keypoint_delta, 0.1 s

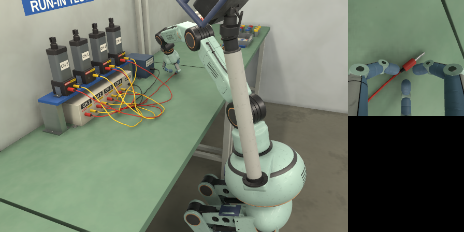R -9 609 1674, 21 90 37, 98 -21 -5, 27, tips 0 -22 133, 19 11 132, -19 11 132. Base. Camera 631, -1 48 88, 100 3 0

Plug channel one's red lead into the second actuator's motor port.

R499515502502500501502500499t500501500i500500500m500500500 B500500500
